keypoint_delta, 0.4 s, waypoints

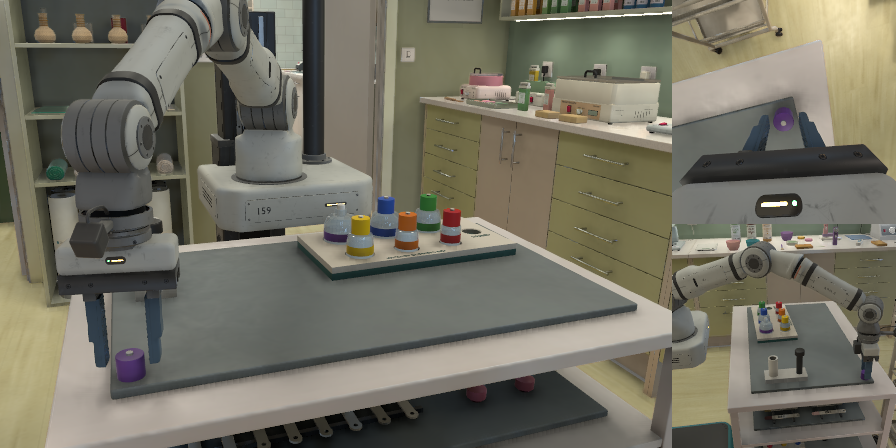R -215 311 565, 1 100 -6, -99 0 -17, 42. Base. Camera 351, 0 29 96, 100 -1 0

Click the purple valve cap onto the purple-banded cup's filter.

R501508499 B500500500
